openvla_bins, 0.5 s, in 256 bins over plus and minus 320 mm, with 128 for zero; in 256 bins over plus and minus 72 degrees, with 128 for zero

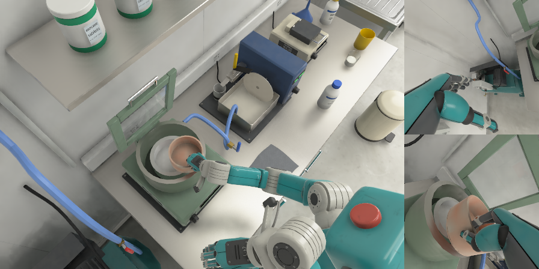R -34 108 969, -14 33 93, -70 -70 15, 0, tips 12 26 81, 13 34 83, 5 30 79, -8 29 80, -18 32 72. L 45 207 509, 0 46 89, 100 -5 3, 63, tips 10 8 81, 14 -69 82, 3 -70 83, -8 -70 80, -19 -69 68. Camera 1209, 0 -46 -89

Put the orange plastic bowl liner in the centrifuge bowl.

108 122 151 128 126 125 0 128 128 128 128 128 128 128 128 128 128 128 128 128 128 128 128 128 128 128 128 128 255 128 128 128 128 128 128 128 128 128 128 128 128 128 128 128
